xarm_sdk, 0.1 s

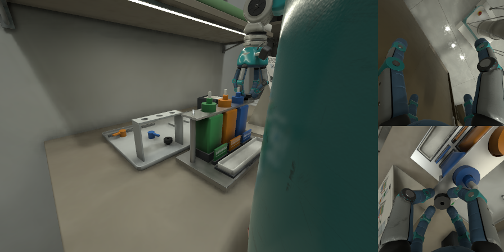R 210 -583 151, 1 1 -100, 95 -31 1, 33, tips 0 -23 123, 23 0 123, 0 24 124, -23 0 123. L 358 397 278, 0 0 -100, 0 -100 0, 126, tips 0 73 123, 73 0 123, 0 -73 123, -73 0 123. Base. Head -60 20. Camera 123 -80 222, 47 -81 -35, -86 -51 0
right.set_servo_cartesian([210.3, -583.0, 151.1, 179.4, -0.6, 71.9])
right.set_gripper_position(224)
right.move_thumb(0.0, -23.1, 123.1)
right.move_index(23.3, 0.0, 122.9)
right.move_middle(0.0, 23.6, 123.6)
right.move_ring(-22.9, 0.0, 123.1)
left.set_servo_cartesian([358.4, 397.1, 277.9, 180.0, 0.1, -0.1])
left.set_gripper_position(850)
left.move_thumb(0.0, 72.7, 123.1)
left.move_index(72.8, 0.0, 123.1)
left.move_middle(0.0, -72.8, 123.1)
left.move_ring(-72.8, 0.0, 123.1)
base.move(0.0, 0.0, 0.0)
head.move(-59.5, 20.5)

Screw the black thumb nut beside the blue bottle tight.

right.set_servo_cartesian([210.7, -582.9, 151.1, 179.4, -0.6, 71.6])
right.set_gripper_position(167)
right.move_thumb(0.0, -18.6, 123.1)
right.move_index(19.3, 0.0, 122.9)
right.move_middle(0.0, 18.1, 122.6)
right.move_ring(-18.4, 0.0, 123.1)
left.set_servo_cartesian([358.5, 397.1, 277.8, 180.0, 0.2, -0.1])
base.move(-0.1, 0.0, 0.0)
